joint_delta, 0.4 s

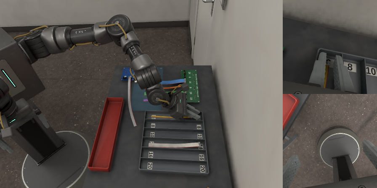R joints 150 -9 -132 96 -28 54 -157, 457 16 226, 0 0 -100, 0 -100 0, 110. L joints 102 45 -123 76 -50 -35 -23, 718 551 33, 61 50 -62, 64 -77 0, 15. Torso joints 629. Camera 992 66 774, -53 41 -74, 69 71 -10

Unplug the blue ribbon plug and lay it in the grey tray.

R500499500499500501500500 L559569505578467478486520
